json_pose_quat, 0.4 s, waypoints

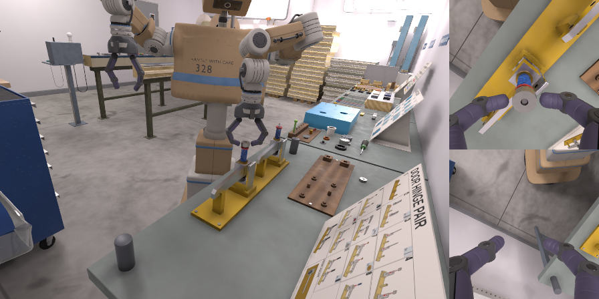R 357 -292 1146, 0 0 -100, 12 99 0, 50, tips 0 -33 146, 0 33 147. L 438 112 1000, 0 0 -100, -16 99 0, 34, tips 0 26 130, 0 -25 131. Base. Camera 1149 36 1311, -91 1 -42, -2 100 8
{"right": {"position": [0.357, -0.292, 1.146], "rotation": [0.000, -0.059, -0.998, 0.000], "gripper": 0.050, "thumb": [0.000, -0.033, 0.146], "index": [0.000, 0.033, 0.147]}, "left": {"position": [0.438, 0.112, 1.000], "rotation": [0.000, -0.081, 0.997, -0.001], "gripper": 0.034, "thumb": [0.000, 0.026, 0.130], "index": [0.000, -0.025, 0.131]}, "base": [0.000, 0.000, 0.000]}

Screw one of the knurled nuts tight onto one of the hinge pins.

{"right": {"position": [0.357, -0.292, 1.147], "rotation": [0.001, -0.059, -0.998, 0.000], "thumb": [0.000, -0.034, 0.146]}, "left": {"rotation": [0.000, -0.470, 0.882, 0.000], "index": [0.000, -0.026, 0.130]}}
